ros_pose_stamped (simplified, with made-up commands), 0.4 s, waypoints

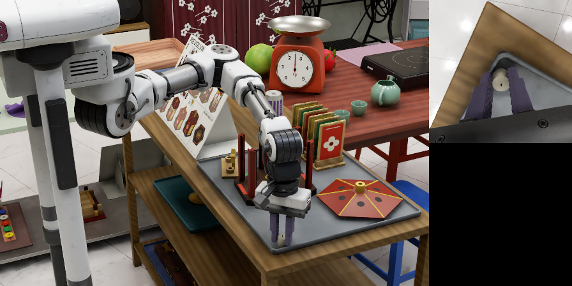R 557 -196 34, 0 0 -100, -69 73 0, 20. Base. Camera -50 -1342 894, 33 84 -44, 93 -38 -2
pose: {position: {x: 0.5573, y: -0.1959, z: 0.0343}, orientation: {x: 0.369, y: -0.930, z: 0.000, w: 0.002}}
gripper: {position: 0.0203}
base: {forward: 0.0000, left: 0.0000, turn_left: 0.000}

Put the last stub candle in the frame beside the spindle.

pose: {position: {x: 0.5675, y: -0.1742, z: 0.1218}, orientation: {x: 0.369, y: -0.930, z: 0.000, w: 0.002}}
gripper: {position: 0.0172}
base: {forward: 0.0001, left: 0.0000, turn_left: 0.000}
